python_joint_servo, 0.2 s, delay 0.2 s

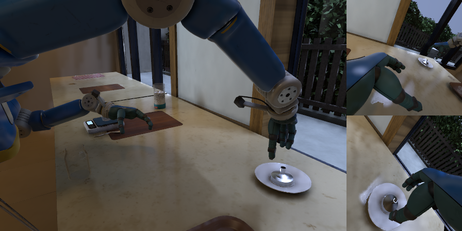R joints 100 68 -145 68 -14 18 145, 673 -490 113, 0 0 -100, 100 4 0, 69, tips 15 5 125, 21 89 125, 5 89 125. L joints 16 26 -32 112 59 -41 47, 485 -66 110, -20 -89 -41, -98 22 0, 91, tips 15 6 124, 21 -100 126, 4 -100 125. Torso joints 548. Base. Camera 92 -714 411, 62 71 -33, 74 -67 -3
right.servo_j([1.754, 1.191, -2.524, 1.183, -0.241, 0.306, 2.535])
right.gripper.move(0.069)
right.move_thumb(0.015, 0.005, 0.125)
right.move_index(0.021, 0.089, 0.125)
right.move_middle(0.005, 0.089, 0.125)
left.servo_j([0.273, 0.451, -0.558, 1.948, 1.036, -0.720, 0.824])
left.gripper.move(0.091)
left.move_thumb(0.015, 0.006, 0.124)
left.move_index(0.021, -0.100, 0.126)
left.move_middle(0.004, -0.100, 0.125)
torso.move(0.548)
base.move(0.000, 0.000, 0.000)

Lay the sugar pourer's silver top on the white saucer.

finish()
